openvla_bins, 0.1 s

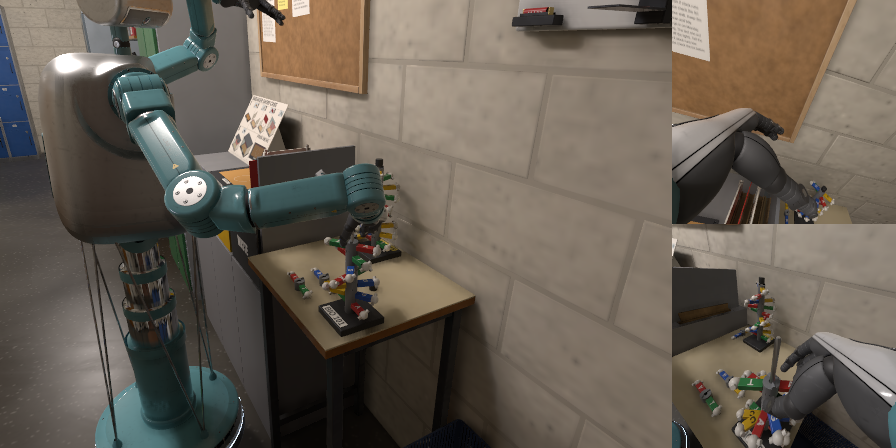R 41 27 924, -36 64 68, 72 -28 64, 30, tips 15 16 124, 15 78 126, 6 44 70. L -197 -585 1222, 65 71 -27, -61 27 -75, 96, tips 15 12 123, 21 -106 124, 4 -106 125. Base. Camera 595, 0 -92 -38

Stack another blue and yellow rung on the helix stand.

121 125 113 128 128 128 86 128 128 128 128 128 128 128 128 128 128 128 128 128 128 128 255 128 128 128 128 128 128 128 128 128 128 128 128
